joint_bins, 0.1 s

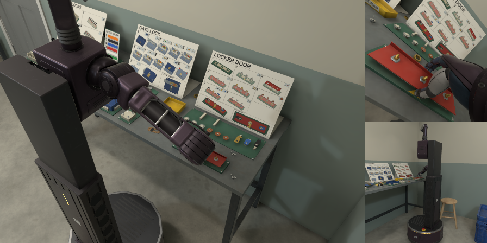R joints -12 74 -46 111 -28 -31 104, 328 -318 832, 15 4 -99, 99 0 15, 52, tips 13 7 105, 20 72 106, 6 72 105, -8 35 49, -18 34 44. Torso joints 780. Base. Camera -411 -749 1803, 59 43 -68, 58 -81 0

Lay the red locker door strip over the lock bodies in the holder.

128 128 128 128 128 128 128 118 128 128 128 128 128 128 128 128 128 128 128 128 128 128 128 128 128 128 128
